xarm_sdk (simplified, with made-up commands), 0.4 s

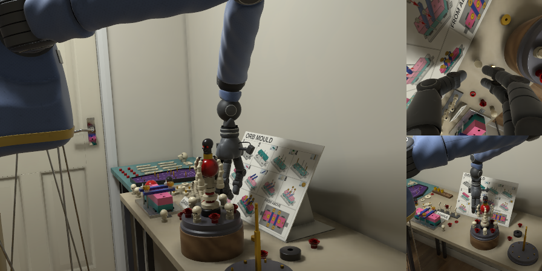R 633 -216 113, -2 0 -100, -87 -50 1, 31, tips 0 -28 177, 15 26 178, -15 26 178. Base. Camera 53 -1442 505, 37 92 -15, 92 -38 -5
arm.set_servo_cartesian([632.8, -215.6, 112.7, 179.3, 0.7, -59.9])
arm.set_gripper_position(173)
arm.move_thumb(0.0, -27.7, 176.8)
arm.move_index(15.2, 25.7, 178.2)
arm.move_middle(-15.2, 25.7, 178.5)
base.move(0.0, 0.0, 0.0)

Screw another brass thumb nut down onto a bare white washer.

arm.set_servo_cartesian([645.0, -301.9, 100.5, 179.9, 0.2, -23.9])
arm.move_thumb(0.0, -27.9, 176.7)
arm.move_index(15.2, 25.3, 177.8)
arm.move_middle(-15.2, 25.8, 178.4)
